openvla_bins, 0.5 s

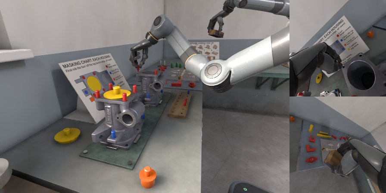R 468 -428 1062, 2 93 36, -54 -29 79, 42, tips 16 15 124, 26 73 125, 6 73 124, -15 73 121. L -30 -162 819, -8 93 36, 94 19 -27, 2, tips 17 -39 123, 25 -58 125, 6 -56 125, -14 -43 57. Base. Camera 367, -2 -93 -36

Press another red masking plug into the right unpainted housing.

128 128 128 128 128 128 71 128 128 128 128 128 128 128 129 128 128 128 128 127 137 131 128 128 128 0 128 128 128 128 128 128 128 128 127 128 128 128 128 128 128
